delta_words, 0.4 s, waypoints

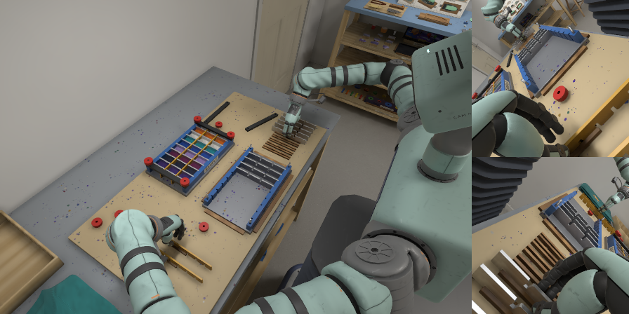R 240 748 824, 0 100 0, -53 0 -85, 11, tips 12 27 105, 20 51 105, 5 51 105. L -126 728 369, 0 100 0, -54 0 -84, 11, tips 12 -27 105, 20 -51 105, 6 -51 105. Base. Camera 784, 4 73 68, 100 -5 0

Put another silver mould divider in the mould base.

R right 0 close 11t501508500i500494500m500493500 L right 0 open 1t500500500i500500500m500500500 B500500500
